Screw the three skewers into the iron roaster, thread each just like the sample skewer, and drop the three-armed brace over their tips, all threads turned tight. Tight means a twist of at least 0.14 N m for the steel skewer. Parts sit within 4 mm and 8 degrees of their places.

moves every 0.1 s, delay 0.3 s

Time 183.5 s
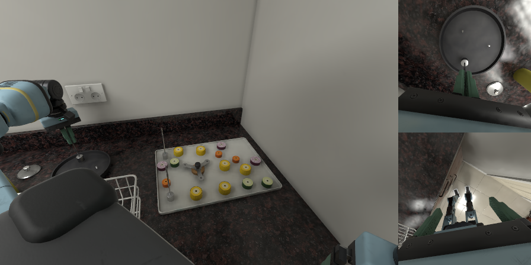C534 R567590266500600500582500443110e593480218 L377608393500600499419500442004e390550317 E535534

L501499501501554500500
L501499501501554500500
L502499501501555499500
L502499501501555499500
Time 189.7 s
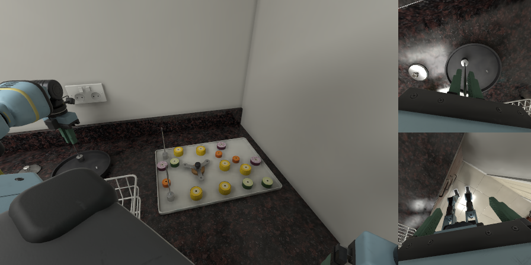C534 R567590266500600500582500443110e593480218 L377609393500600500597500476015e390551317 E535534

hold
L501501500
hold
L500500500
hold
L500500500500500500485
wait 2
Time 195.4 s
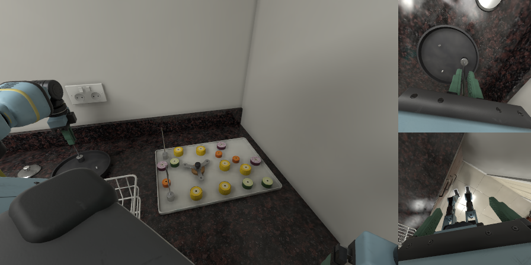C534 R567590266500600500582500443110e593480218 L377609393501600500442500581015e390551317 E535534

L500499500500443499500
L500499500499442500500
L500500500499443500500
L500501500500443500500
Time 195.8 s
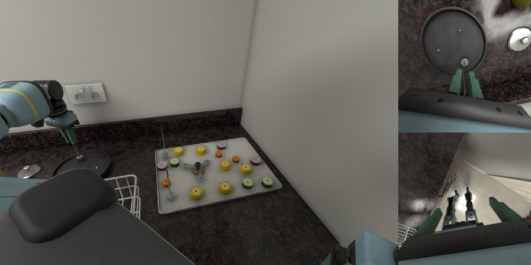C534 R567590266500600500582500443110e593480218 L377609393501600500400500509015e390551317 E535534

L500500500500442500500
L500499500500442499500
L500500500500443499500
L500500500500443500500
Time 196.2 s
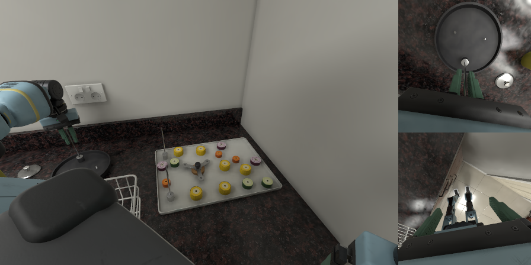C534 R567590266500600500582500443110e593480218 L377609393500600500429500430015e390551317 E535534

L500500500500442500500
L500500500500443500500
L500500500500443500500
L500500500500442500500
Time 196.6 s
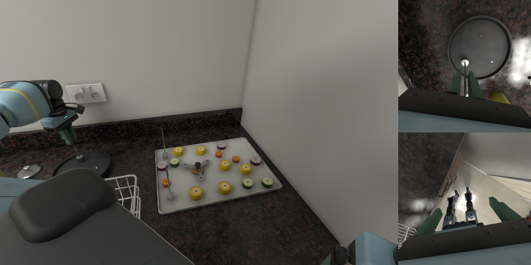C534 R567590266500600500582500443110e593480218 L377609393500600500519500402015e390551317 E535534

L500499501500442499500
L500499501500448499500
L500500500500469500500
hold
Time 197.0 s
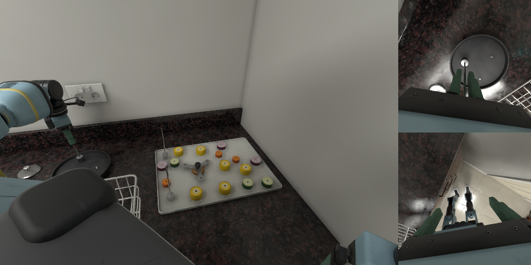C534 R567590266500600500582500443110e593480218 L377609393500600500582500442015e390551317 E535534

hold
L500500500500500500485
hold
hold
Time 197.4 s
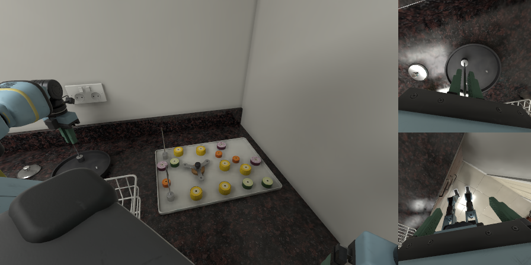C534 R567590266500600500582500443110e593480218 L377609393500600500597500477015e390551317 E535534

hold
hold
L500500500500516500500
L500500500500539500500
L499500500500553500500
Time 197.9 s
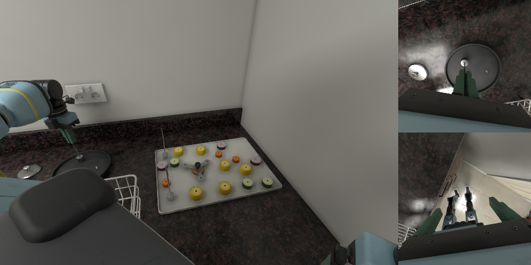C534 R567590266500600500582500443110e593480218 L377609393500600500597500477004e390551317 E535534

L499500500500556500500
L499500500500557501500
L499500501500558501500
L499500501500558501500
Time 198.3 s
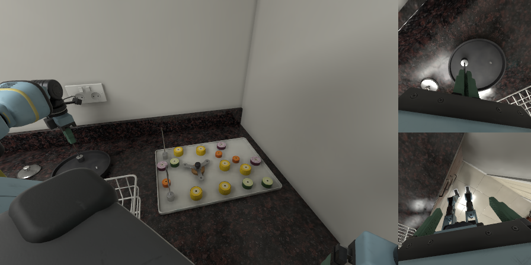C534 R567590266500600500582500443110e593480218 L377609393501600500567500426004e390551317 E535534

L499500501501558501500
L498500501501557500500
L499500501501557501500
L499500502501558501500
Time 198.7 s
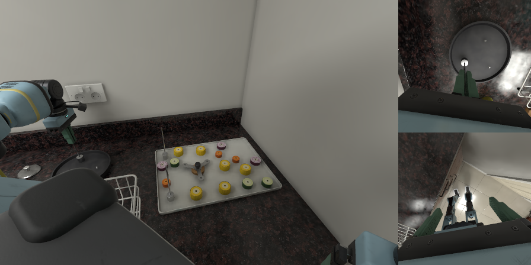C534 R567590266500600500582500443110e593480218 L377609393501600499476500403004e390552317 E535534

L499500502501558500500
L499500502501557500500
L499500502501557500500
L499500502501558500500
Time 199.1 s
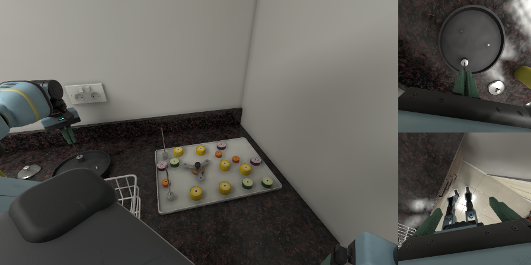C534 R567590266500600500582500443110e593480218 L377609393500600499410500456004e390552317 E535534

L500500502501557500500
L500500502501557500500
L500500502501558500500
L500500502501558500500
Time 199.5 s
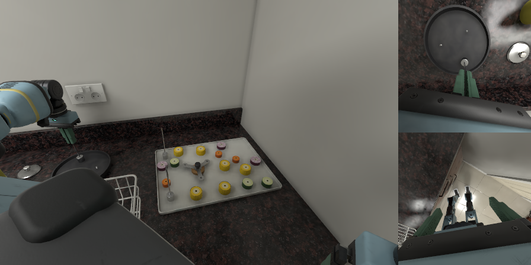C534 R567590266500600500582500443110e593480218 L377609393500600499408500539004e390552317 E535534

L500500502501558500500
L500500502501558500500
L501500501501557500500
L501500501501557500500
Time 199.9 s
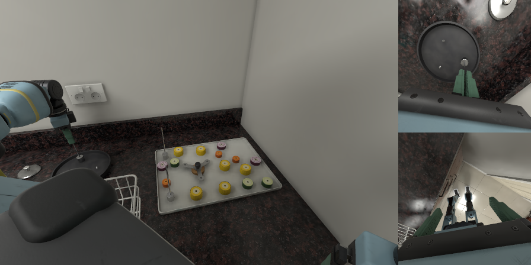C534 R567590266500600500582500443110e593480218 L376609393500600500471501596004e390552317 E535534

L500500501500558500500
L500500501501558500500
L500500501501557500500
L500500501500542500500
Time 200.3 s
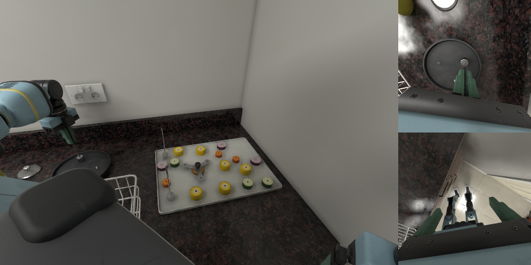C534 R567590266500600500582500443110e593480218 L377609393500600499545500589004e390552317 E535534

L500500501501519500500
hold
hold
hold
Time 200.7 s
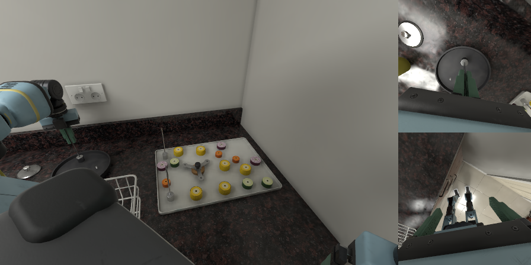C534 R567590266500600500582500443110e593480218 L377609393500600499592500539004e390552317 E535534

hold
L500501501
hold
hold
L500501501500500500510
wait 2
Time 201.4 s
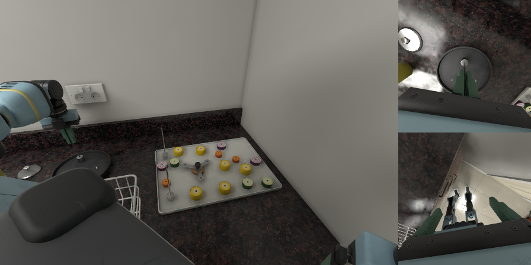C534 R567590266500600500582500443110e593480218 L377609393500600500592500538004e390552317 E535534

hold
L499499500501495500500
L500500500500474500500
L500500500500453499500
